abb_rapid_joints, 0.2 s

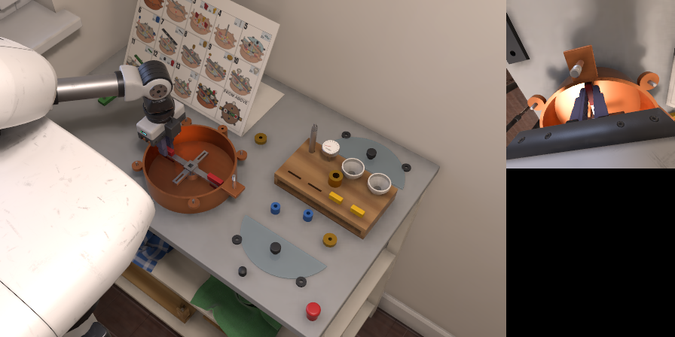R joints -88 92 101 122 94 80 57, 601 191 872, 0 0 -100, 100 -1 0, 11. Torso joints 674. Base. Camera 10 -496 1949, 49 36 -80, 59 -80 1
MoveAbsJ [-87.9,92.0,100.6,121.6,94.0,80.0,56.5], vmax, fine, tool0;
g_MoveTo 10.8;
Set_torso [673.9];
Set_base [0.0,0.0,0.0];

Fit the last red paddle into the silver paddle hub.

MoveAbsJ [-87.9,92.0,100.7,121.6,94.1,80.0,56.5], vmax, fine, tool0;
g_MoveTo 23.8;
